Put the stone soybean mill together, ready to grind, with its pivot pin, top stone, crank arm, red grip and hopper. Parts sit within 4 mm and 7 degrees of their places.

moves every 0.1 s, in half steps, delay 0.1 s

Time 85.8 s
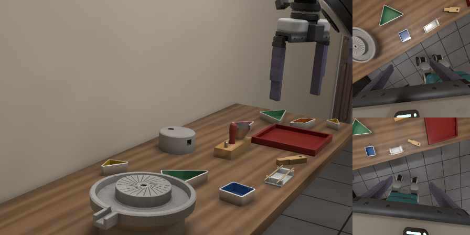C515 R632553593500600500580500560128e705500602 L572566538500600500580500559128e572510464

hold
B504500500
B514500500
B528500500
B541500500
B551500499
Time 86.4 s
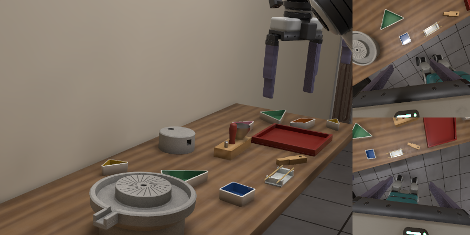C515 R627553600499600500580500560128e702500606 L568566544500600500580500559128e569510468

B557500499
B559500499
B558500500
B553500500
B544500500
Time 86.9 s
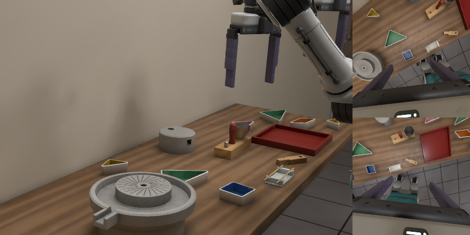C515 R608553626500600500580500559128e683500631 L548566571500600500581500559128e550510494

B533500500
B520500500
B508500501
B501500509
B502500524
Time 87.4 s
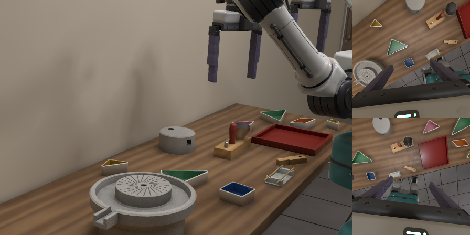C515 R600553637500600500580500560128e674500645 L540566581500600500580500560128e540510507

L499500498 B505500540
B508500552
R496502499 L497502499 B510501561
B511501566
L500500498 B511500567
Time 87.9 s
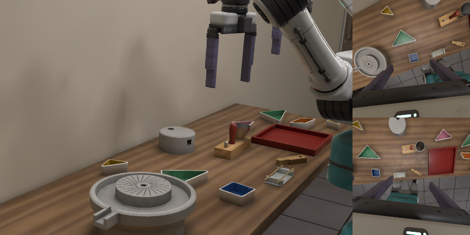C515 R583553628500600500568500573128e657500650 L535566563500600500568500573128e548510492

B510500563
B508500555
R502498500 B506501544
B504501531
B502500515
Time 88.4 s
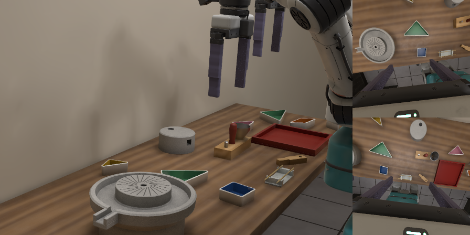C515 R566553616500600500551500586128e632500653 L533566542500600500551500586128e562510474

R502500504 L500500504
hold
hold
hold
hold
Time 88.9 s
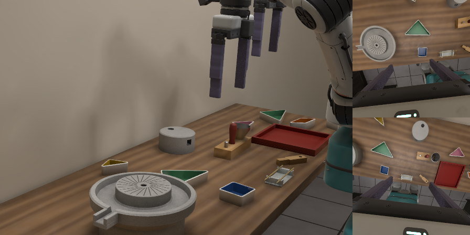C515 R566553616500600500550500587128e630500653 L533566541500600500550500587128e563510473

hold
R515502527500502500500 L500500500500500500460
R530504557500506500500 L500500500500500500460
R543504586500508500500e556510556 L502500502500500500460
R554506604500510500500e570516562 L502500502500500500460
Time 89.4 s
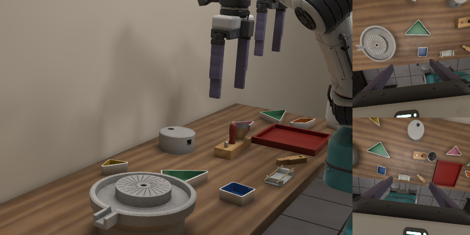C515 R570553624500600500552500585128e634501658 L533566541500600500550500587116e563510473

R560506610500510500500e574526565 L500500500500500500460
R558506612500510498500e572532559 L500500500500500500460
R558506612500510498500e568536552 L500500500500500500461
R558506612502510498500e566538546
R558506612502510498500e563540538
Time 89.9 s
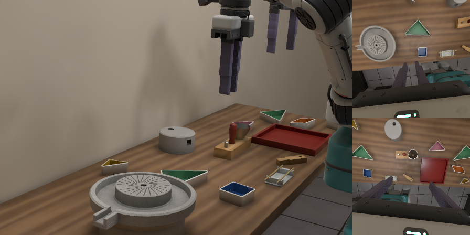C515 R586555655499600499560501580128e654508675 L533567541500600500550500587027e563510473

R556506606502510498500e555540532
R543504584502508500500e541532523
R528502557502506500500e526520513
R515502529
R504500508
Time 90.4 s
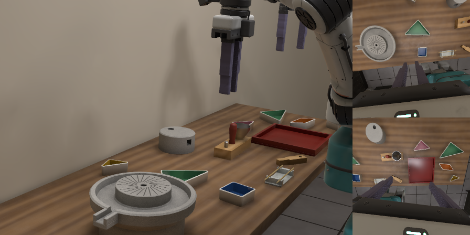C515 R598557678499600499566501575128e667518683 L534566541500600500550500587027e563510473

hold
hold
hold
L498500498
L496498492502496500500
L493498484504492500500
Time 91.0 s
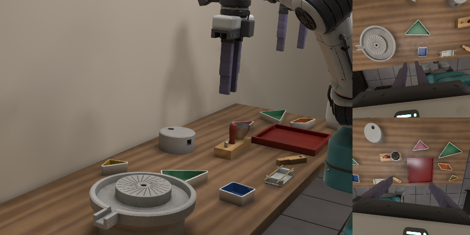C515 R598557678499600500566500575128e668518683 L533566541500600500550500587027e563510473

L489500478506490502500e509512476
L485502471506488500500e513516470
L483502465508484500500e513526464
L481504461510482500500e513536458
L481510457512482498500e512542454
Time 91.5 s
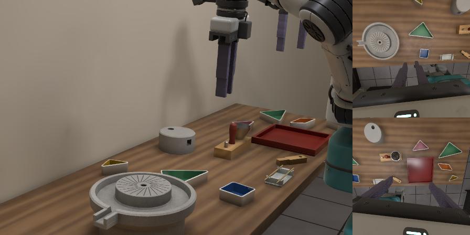C515 R598557678499600500566500575128e668518683 L530567534499600506540495592027e566515465

L483516457514480496500e512550452
L485524459516480495500e510560454
L485530465516482493500e503568458
L487536474516484493500e497574464
L490542486516486491500e491578472
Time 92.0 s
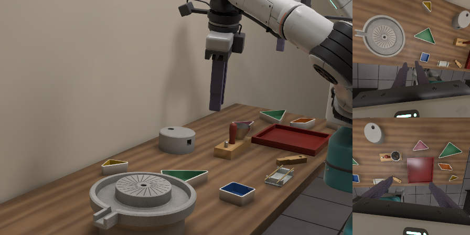C515 R598557678499600500566501575128e668518683 L525572523501598521522479595027e568531453

L492548500516492489500e485584479
L494550514516496489500e476584491
L497550530514500488500e466584503
L502548544512504488500e455578516
Re502500500 L506544558510508490500e449574528
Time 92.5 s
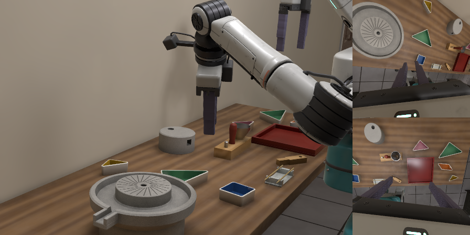C515 R598557678499600500566500575128e668518683 L523585525509592538512461591027e562555449

L508538570508512492500e440566542
L511528582504518496500e434552556
L517522587500520498500e434538564
L521516587498522502500e438524568
L523510585496524508500e439512576
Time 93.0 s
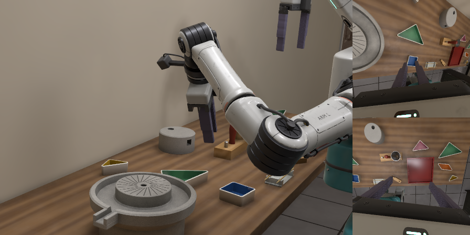C515 R598557678499600500566500575128e668518683 L526594545521589541521455587027e545572462

L525506581492524510500e443496578
L525502575490522514500e449482578
L526500567489520518500e457476577
L524498559489520518500e465464573
L520496551487518520500e472460567
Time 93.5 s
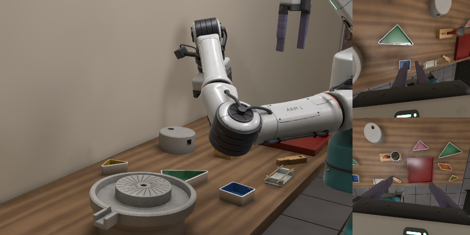C515 R598557678500600500566500575128e667518683 L533596567518594528545467583027e530570484

Re500498500 L519496543487516522500e480458563
L515496535487514520500e486456556
L511496528489512520500e490460546
L507496522491508518500e495466542
L505496518491508516500e497468534
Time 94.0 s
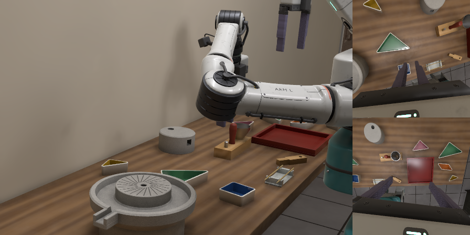C515 R598557678499600500566500575128e667518683 L537595578503599513561488578027e525558501

L504498514494506514500e499474528
L502498510496504510500e501478520
L502498506498502506500
L500498502
hold
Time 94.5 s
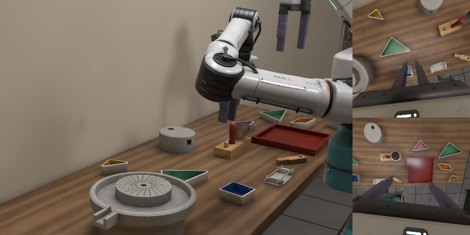C515 R598557678499600500566500575128e668518683 L538594582492599507566500575027e524551508

hold
hold
L505500528500504500500e501480520
L508500560502506502500e502470548
L513502591504510506500e503478576
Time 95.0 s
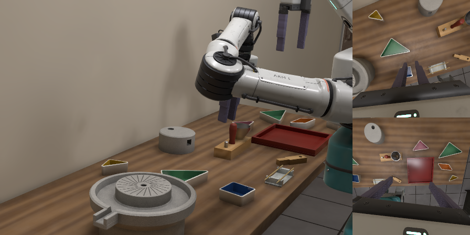C515 R598557678499600500566500575128e668518683 L539594584492599508567500575027e524550510

L514508611506516506500
L516516619508518506500
L516522621510518506500
L516530621510518508500
L516540617510518508500
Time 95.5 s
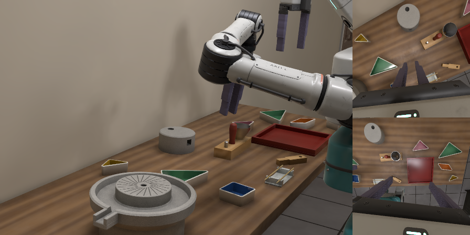C515 R598557678499600500566500575128e668518683 L543598614488598514576500565027e527547535

L516548611510518506500
L513554599510516504500
L510552568506510504500
L505542540504506502500
L501524518
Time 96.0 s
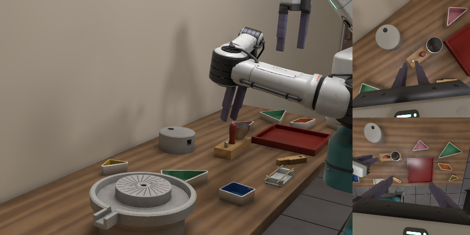C515 R598557678499600500566500575128e668518683 L547611641486597521585501553027e534554555

hold
hold
hold
L498518500
L498536500
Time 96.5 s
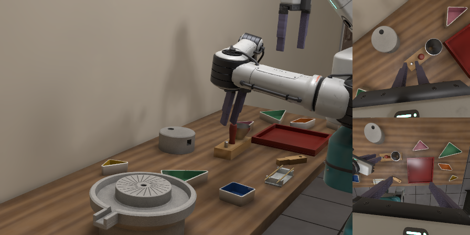C515 R598557678499600500566500575128e668518683 L547614643486596523586500552027e535555556

L498542498
L500542498
L500544500
L500544500
L500538500
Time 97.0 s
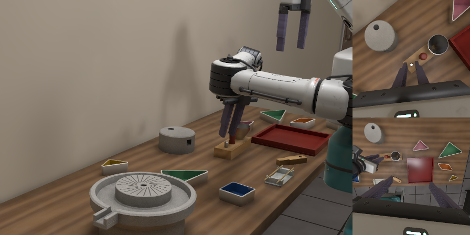C515 R598557678499600500566500575128e668518683 L547625643486596523585500552027e534561556

L500532500
L500520500
hold
hold
L500500500500500500473
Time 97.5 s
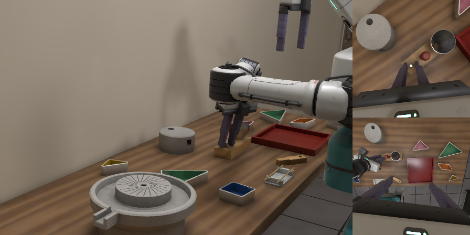C515 R598557678499600500566500575128e668518683 L547632643486596523586500552027e534565556

hold
hold
hold
hold
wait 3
L500476500
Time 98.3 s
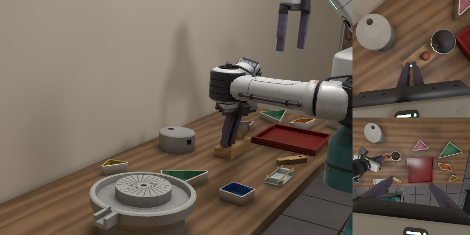C515 R598557678499600500566500575128e668518683 L546632643486596523586500552011e534565556

L500454500
L498446496
L494450488500498500500
L477452465500494500500
L460456439500490500500
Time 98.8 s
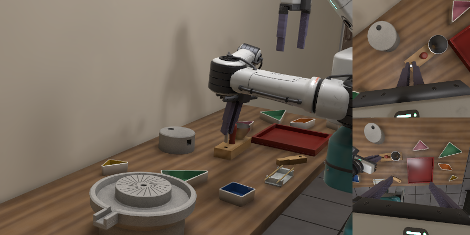C515 R598557678499600500566500575128e668518683 L546620641486596523585500553011e534559554

L451458418500480500500
L445460406500470500500
L443462400498462500500
L444464396498454498500
L444466396498450498500
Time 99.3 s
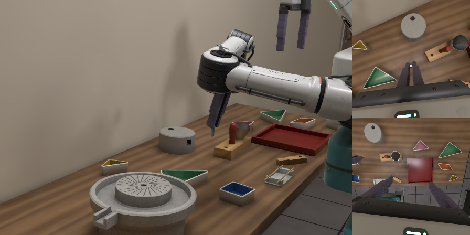C515 R598557678499600500566501575128e668518683 L531608616480596519568500573011e526553534

L444470394498448500500
L446474392498448500500
L448476390498448500500
L450476388498448500500
L452480388498448500500
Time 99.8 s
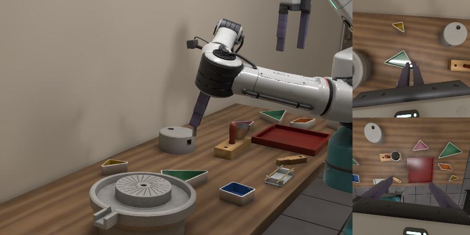C515 R598557678499600500566501575128e668518683 L516600586474596507525500597011e524550510

L452484388498448500500
L452484388500450500500
L454486386500450500500e523502427
L456490384498448500500e528490431
L458494384498448500500e532488433
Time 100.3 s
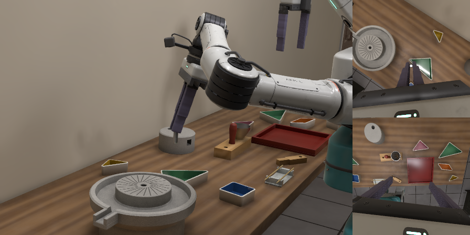C515 R598557678499600500566501575128e668518683 L503596554474596494476499597011e529550488

L460496387498450500500
L462500385498452500500
L462506385500454500500
L466512389500462502500
L470516399498474502500
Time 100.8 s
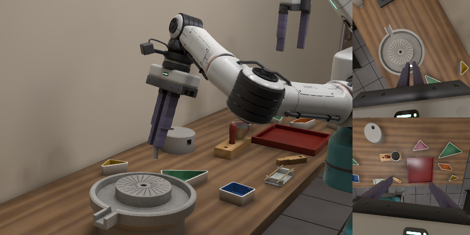C515 R598557678499600500566500575128e668518683 L492597522480597483435500576011e538552471

L479522423498486500500
L486524453498494500500
L493514480
L498504494
hold
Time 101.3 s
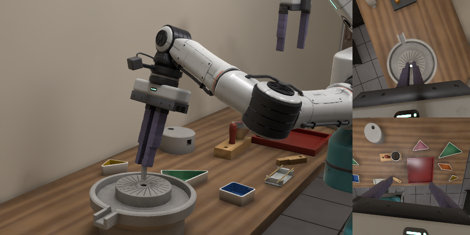C515 R598557678499600500566500575128e668518683 L488601507482596480427500569011e544556463

hold
hold
L500504502
L500508500
L500510500
L502510500502500500500
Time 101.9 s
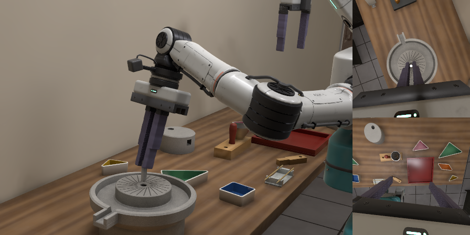C515 R598557678499600500566500575128e668518683 L488603507481596480428500569011e544557463

L502510500
L500510500
L500510500
L500512500
L500512500
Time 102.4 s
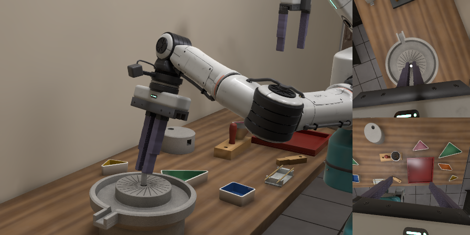C515 R598557678499600500566500575128e668518683 L488605507481596481427500569011e545557462

L500514502
L500512502
L500510502
L500510502
L500512502
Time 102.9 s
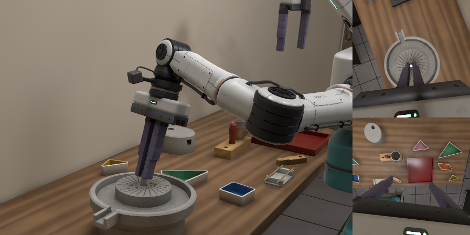C515 R598557678499600500566500575128e668518683 L488609507481596480428500569011e545558462

L500512502
L500510502
hold
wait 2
L500500502500500500517
hold
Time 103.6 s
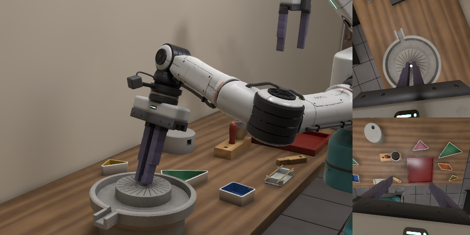C515 R598557678499600500566500575128e668518683 L488611507481596480428500569011e545559461

hold
hold
hold
hold
hold
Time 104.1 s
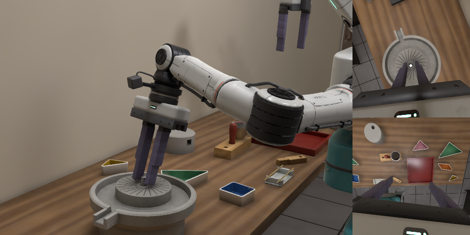C515 R598557678499600500566500575128e668518683 L488611507481596480428500569028e545559462

hold
hold
hold
hold
L502478500
L502456504500500500540
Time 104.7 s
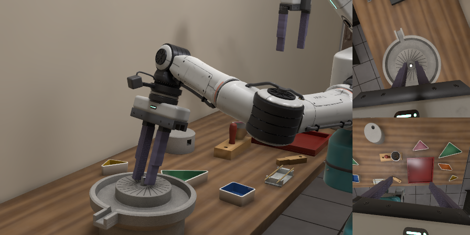C515 R598557678499600500566500575128e668518683 L488611507481596480428500569028e545559461

L503454530500502500540e483476521
L506466560500506500540e473472535
L511470590498514500540e460478553
L514474613498522500540e456478564
L514480625500532502540
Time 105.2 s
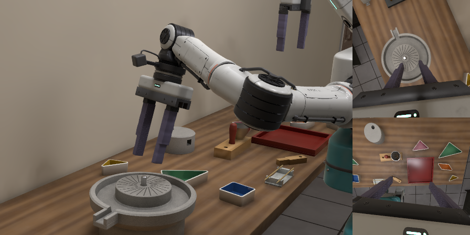C515 R598557678499600500566500575128e668518683 L489600520480596481432500573064e539553469

L514484627500540502540
L514492627500544502526
L511496628500546504500
L513498629500548504500
L515502629500548502500e481486581
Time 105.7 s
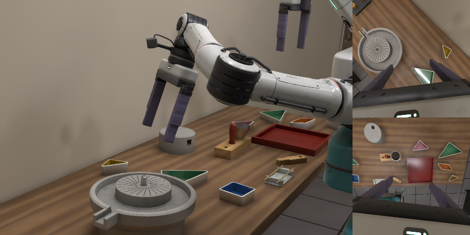C515 R598557678499600500566500575128e668518683 L493597555472595489463500593128e529548491

L515506629500546502500e487486582
L513510629502546504500
L514516627502548504500
L514518627502548504500
L516520627502546504500
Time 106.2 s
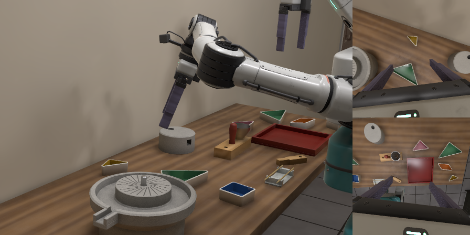C515 R598557678499600500566500575128e668518683 L497599591468595502509501600128e525546515

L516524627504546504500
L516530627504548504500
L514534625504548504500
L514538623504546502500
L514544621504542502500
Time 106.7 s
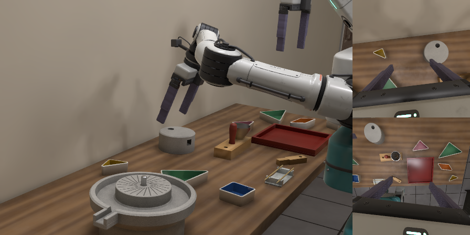C515 R598557678499600500566500575128e668518683 L502606626470594518552500586128e528551540

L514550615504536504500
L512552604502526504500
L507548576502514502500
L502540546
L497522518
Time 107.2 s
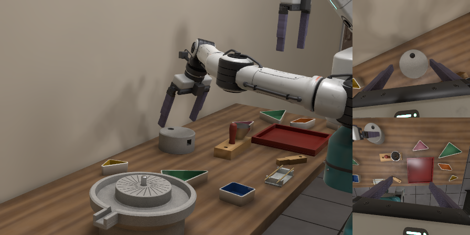C515 R598557678499600500566500575128e668518683 L507620655476593527574500567128e540559564

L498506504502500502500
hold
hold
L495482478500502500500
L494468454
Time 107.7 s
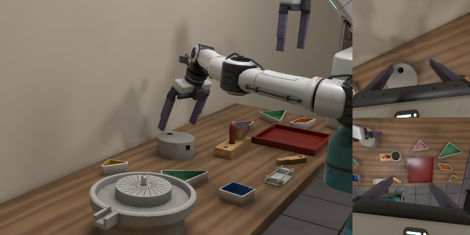C515 R598557678499600500566500575128e668518683 L506622658475593528575500567128e542561566

L492484438500502498500
L492514436500504498500
L496540456
L499554482
L500556496
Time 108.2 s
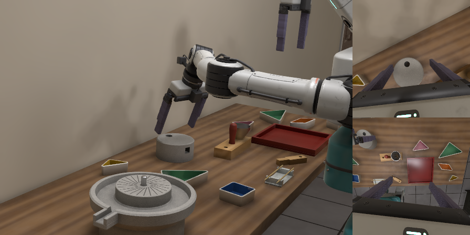C515 R598557678499600500566500575128e668518683 L505623644476593529576499565128e531560550

L500558500
L500578500
L500592500500500490460
L500592498503502484460
L490510504500500498500
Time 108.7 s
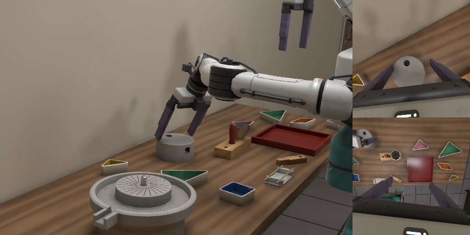C515 R600556677499600500566501575128e668518683 L505627644467591527575508565128e532562552

L500508512504502492511
L500508510508502488500
hold
hold
L500494494501500484500
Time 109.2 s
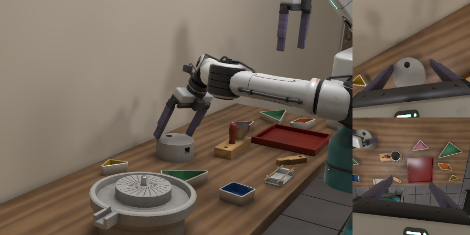C515 R598556678499600500566500575128e668518683 L504627644466590526575510565127e532561553

L502482488497500476500
L503480472497500474500
L505486458497502476500
L503494470496502486500
L502500490
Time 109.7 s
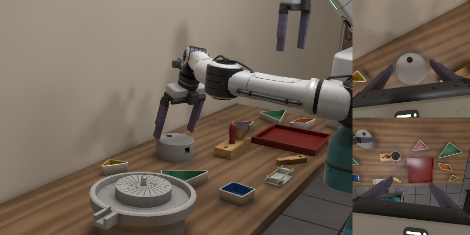C515 R598557678499600500566500575128e668518683 L504623638483596524576498564128e531561549

hold
hold
L500520500500498500500
L502540502
L502550504
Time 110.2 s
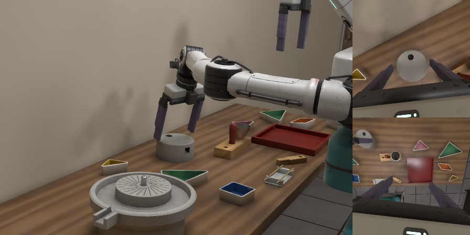C515 R598557678499600500566500575128e668518683 L505625637485596523576497565128e530561548

L502550502
L502546500
L500538500
L500522502
hold
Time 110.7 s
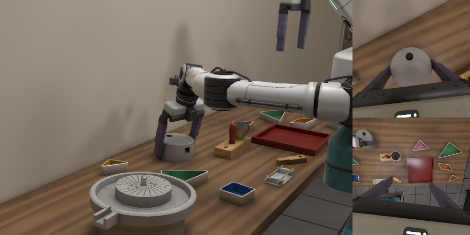C515 R598557678499600500566500575128e668518683 L505638637485596523576497565128e531568549

hold
L500500500500500500460
L500500500500500500460
L500500500500500500460
hold
L500500500500500500490
